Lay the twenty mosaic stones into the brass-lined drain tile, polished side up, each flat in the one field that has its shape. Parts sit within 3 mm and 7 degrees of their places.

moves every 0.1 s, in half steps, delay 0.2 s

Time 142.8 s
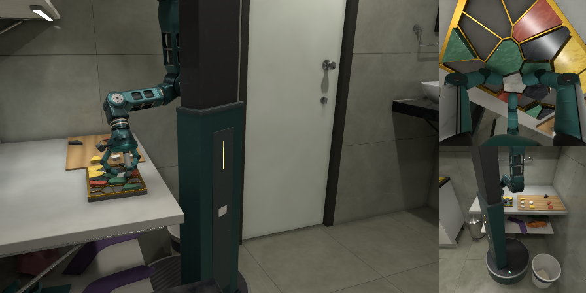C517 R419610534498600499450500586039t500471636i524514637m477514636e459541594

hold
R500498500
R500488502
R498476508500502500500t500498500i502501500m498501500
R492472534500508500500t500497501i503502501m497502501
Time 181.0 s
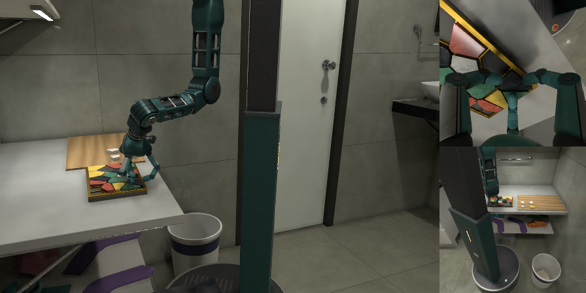C517 R432609521498600496558498419039t500472636i524514637m476514637e485541559

R455482582502510498500t500501500
R447492597502512498500
R442498605502512500500
R440500607504512500500
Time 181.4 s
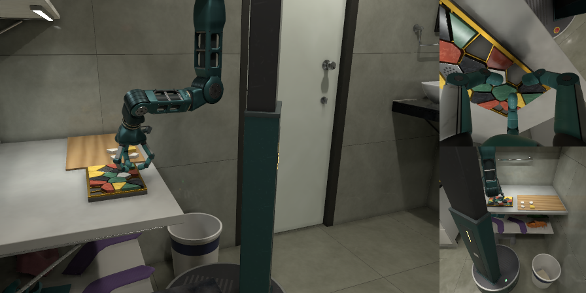C517 R425604534499600496553497416037t500473636i523513637m477514637e488541561

R440500607504514500500
R440500607504514500500
R442500607504512500500
R442500603504512500500
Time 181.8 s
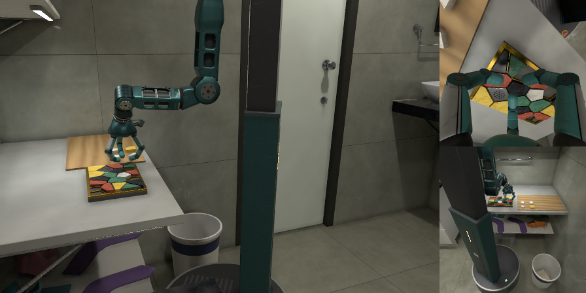C517 R413604557500600497545497411037t500474636i523513637m477513637e485541560

R449502593504512500500
R456506580504510500500
R465514562504506500500
R474518545504506500500
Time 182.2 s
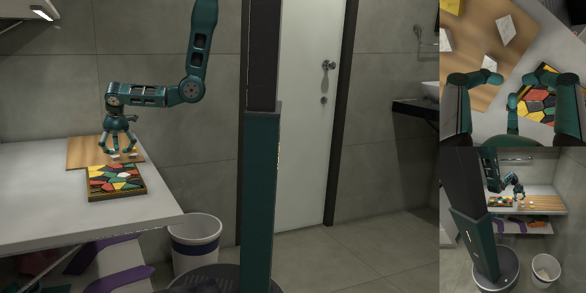C517 R402604579500600498537498407037t500474636i523513637m477513637e475540561

R485518525
R493514510
R500508502
hold
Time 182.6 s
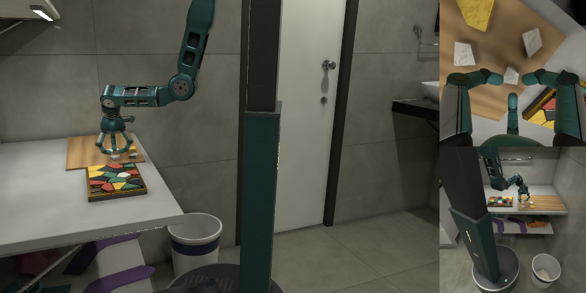C517 R397608587501600500534499406037t500474636i523513637m477513637e467539563

hold
R500510500
R500520500
R500520500
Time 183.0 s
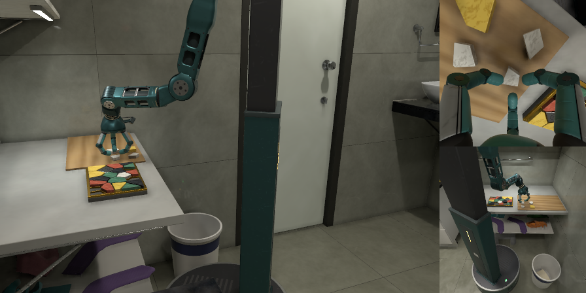C517 R397608587500600500534500406037t500474636i523513637m477513637e467539563

R500514500500500502500t500502500i498499500m503498499
Rt500504500i496497500m505497499
R500502502t500504500
Rt500504500i496497500m504498500
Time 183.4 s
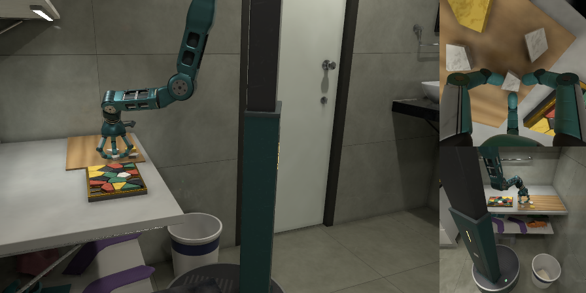C517 R397612587500600500534500406035t500475636i522513637m478513637e467539563

R500500500t500498500i498499500m504498500
Rt500499499i498499498m501499499
Rt500501498i495497497m504498497
Rt500503499
